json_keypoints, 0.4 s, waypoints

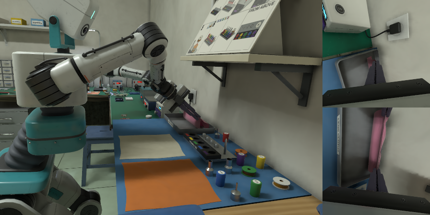R 637 -23 74, 76 -9 -64, 64 -7 77, 2. L 660 171 74, 77 -9 -64, 63 -8 77, 2. Base. Camera 132 -877 326, 35 91 -21, 94 -34 4
{"right": {"points": [545.7, -12.1, 150.5, 630.1, -22.3, 65.1, 644.4, -24.0, 82.3]}, "left": {"points": [568.6, 182.0, 150.8, 667.4, 169.9, 82.8, 653.5, 171.6, 65.9]}, "base": [0.0, 0.0, 0.000]}

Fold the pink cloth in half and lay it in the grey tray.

{"right": {"points": [532.1, -10.8, 139.0, 610.1, -19.9, 47.6, 625.4, -21.7, 63.5]}, "left": {"points": [555.6, 183.0, 138.6, 648.5, 172.0, 62.7, 633.2, 173.9, 47.0]}, "base": [-0.2, 0.0, 0.000]}
